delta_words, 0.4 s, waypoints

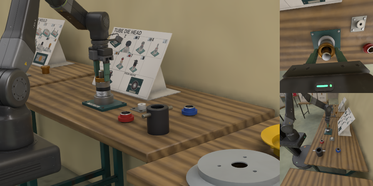R -169 405 1828, 0 100 0, 61 0 -80, 57. Base. Camera 523, -1 25 97, 100 4 0

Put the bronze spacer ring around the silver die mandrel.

R right 1 tipaway 0 open 23 B500500500
